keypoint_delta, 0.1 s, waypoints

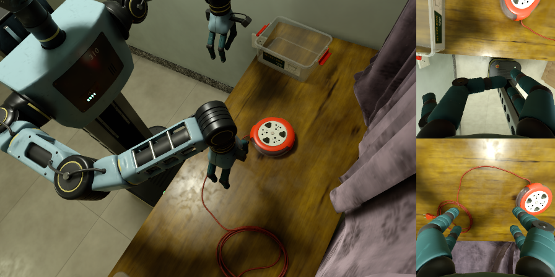R -46 674 251, 4 100 -2, 50 -1 87, 90, tips 19 -53 131, 19 53 131, -19 53 131, -19 -53 131. L -46 658 653, 0 100 -5, -47 -5 -88, 13, tips 19 49 131, 19 20 106, -19 -92 114, -19 49 131. Camera 906, -14 89 44, 99 15 0

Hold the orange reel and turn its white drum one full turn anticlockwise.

R503534541548499524501496469t500514500i500482500m500482500r500518500 L532556474507492470495499465t500501500i500502491m500498498r500500500
